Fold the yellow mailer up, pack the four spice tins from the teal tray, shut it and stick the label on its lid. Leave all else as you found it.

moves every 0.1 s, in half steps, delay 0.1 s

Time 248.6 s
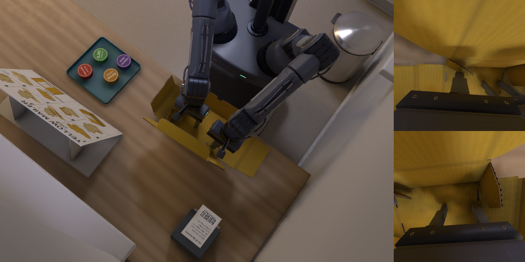C571 R516876389492599488417500556058e527790469 L535869364471596498419476554000e610790414

L492496502
L518454499500500500500
L542418496501500497500
L571420486500500488500
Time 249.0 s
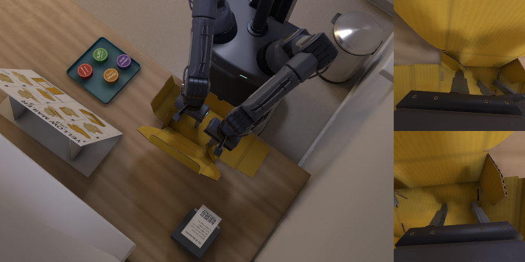C571 R516876389492599488417500556058e527790469 L535863364471596499419476554000e609790414

L595446476499500479500
L609468467501502474500
L617478462501502471500
L617490462501502474500
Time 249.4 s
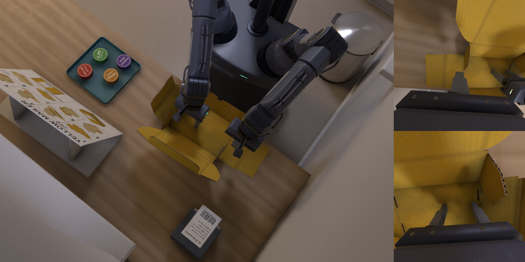C571 R516876389492599488417500556058e527790469 L553853360483599498417487555000e616788418

L613504463500502477500
L596538461501500483500
L572574464501500490500
L546598475
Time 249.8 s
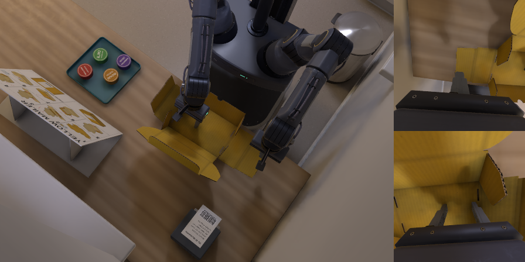C571 R516876389492599488417500556058e527790469 L578857350500600500417500555000e620788417

L525600487
L511564496499500498500
L503520498
hold
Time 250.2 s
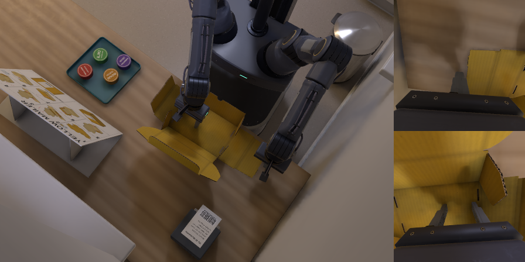C571 R516876389492599488417500556058e527790469 L584874347502600500417502555000e620791412

hold
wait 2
L498498504
L498496504
hold
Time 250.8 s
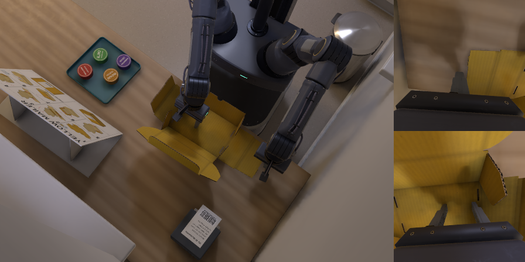C571 R516876389492599488417500556058e527790469 L583874347502600499417502555000e620791412

hold
hold
L497512502
L493522504
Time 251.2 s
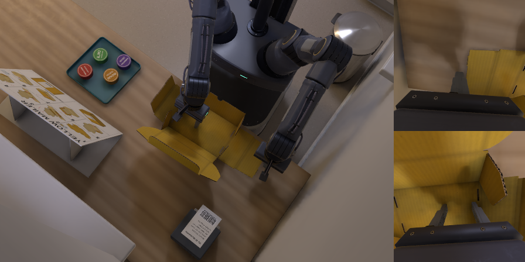C571 R516876389492599488417500556058e527790469 L583873348502600499417502555000e620791412

L491518508
L487506510
L491500508
L495498503
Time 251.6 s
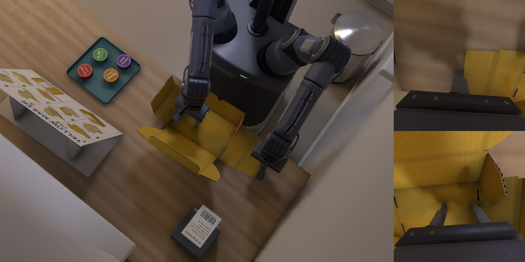C571 R516876389492599488417500556058e527790469 L581877349502600499417502555000e619791412

L497494502
L495488503
L495482503
L494476506
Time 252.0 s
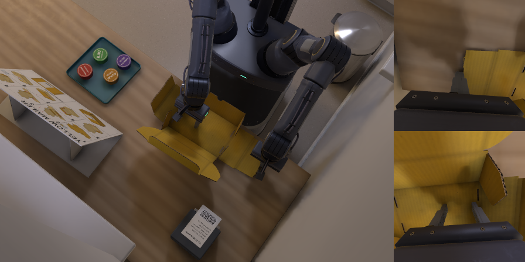C571 R516876389492599488417500556058e527790469 L581875349502600499417502555000e619791412

L489466509
L484460512
L477462516
L472468519
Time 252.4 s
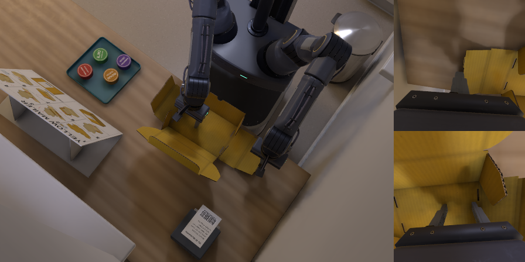C571 R516876389492599488417500556058e527790469 L580869350502600499417503555000e619790414

L465474523
L462480525
L456490528
L458500527
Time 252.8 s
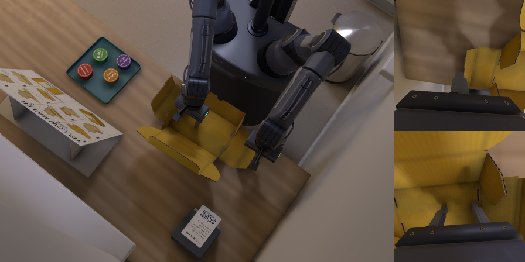C571 R516876389492599488417500556058e527790469 L573862354502600499417503555000e618789416

L474502518
hold
hold
hold
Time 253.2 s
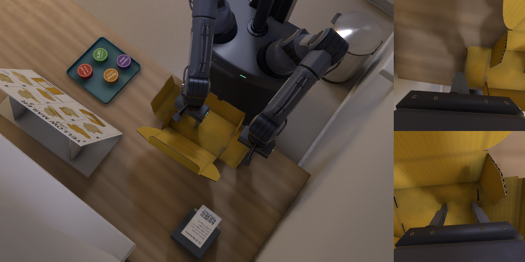C571 R516876389492599488417500556058e527790469 L569862357502600499417502555000e616788417

L497506502508500514500
L495510503518500526500
L496510500520498530500
L494512501518500529500
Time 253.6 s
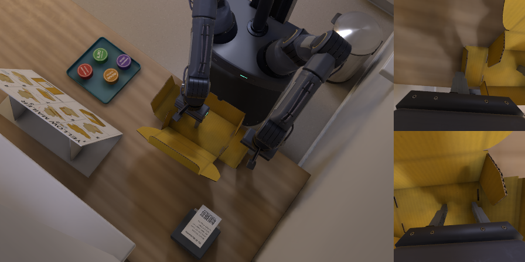C571 R516876389492599488417500556058e527790469 L569864357489599508417487555000e619789415

L496524500512500521500
L500540500506500510500
L501548497
L502548496
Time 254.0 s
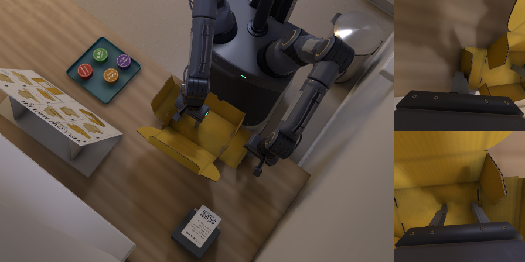C571 R516876389492599488417500556058e527790469 L568870357477596515420472553000e621791412

L498530501
L493508504
L491492505
L493482504
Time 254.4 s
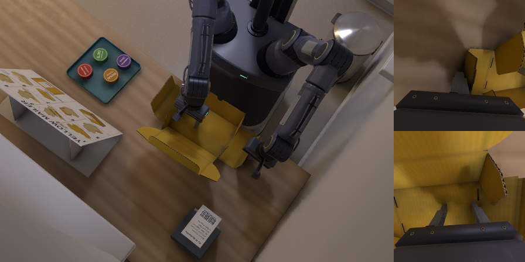C571 R516876389492599488417500556058e527790469 L568875356477596515420472553000e621793410

L493472504497498502500
L492468507493498504500
L489464509493498504500
L486464511493498504500
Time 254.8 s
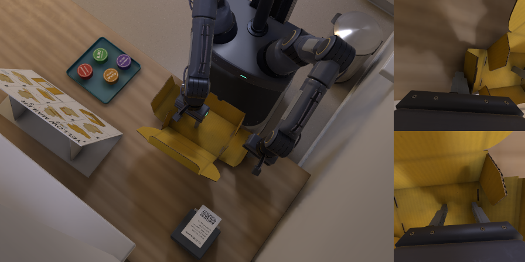C571 R516876389492599488417500556058e527790469 L567871357475596513420472553000e622791412

L482470513490496506500
L482478513488496507500
L479484512488496507500
L476490514489496504500
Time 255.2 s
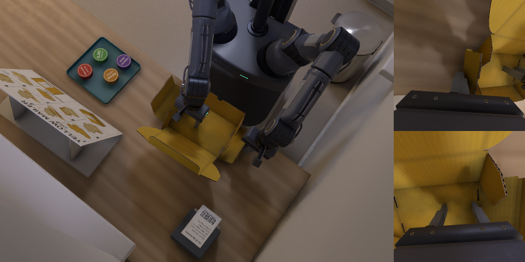C571 R516876389492599488417500556058e527790469 L564864359471595504420473553000e625788418

L472496515486498499500
R499524503502500499500 L467502515485498495500
L464506517487498494500
L460508519487500494500
